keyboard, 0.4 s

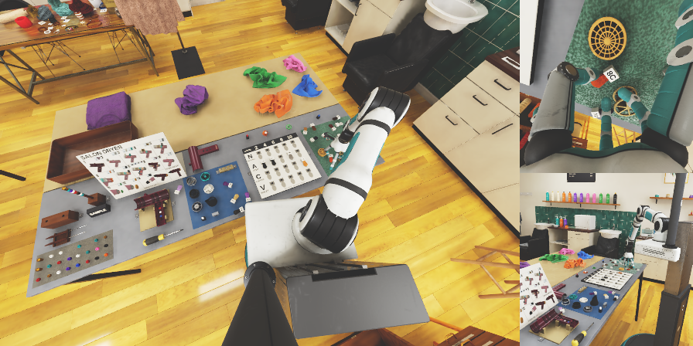R 466 945 580, 0 100 0, 100 0 -3, 43, tips 0 -31 147, 112 -36 129, 17 23 146, -17 23 146, -112 -37 129. Base. Camera 1799, 0 90 43, 100 0 0

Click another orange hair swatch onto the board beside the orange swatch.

> a1 f28 w4
